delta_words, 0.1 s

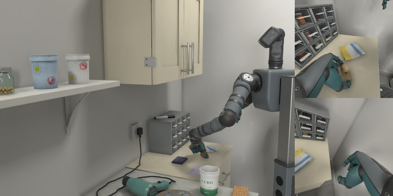R 569 448 1935, -16 98 -8, -47 0 89, 20, tips 15 23 124, 15 71 126, 6 43 75, -10 40 66, -21 39 60. L 331 604 1717, 48 87 13, 26 0 -97, 30, tips 15 -16 124, 16 -79 126, 6 -44 64, -10 -41 58, -21 -40 52. Camera 621, 0 15 99, 100 1 0

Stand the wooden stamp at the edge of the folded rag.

R close 1t500500500i500500499m500500500r500500500l500501499 L up 5 close 15t502477495i502524495m500499498r500500500l500499499
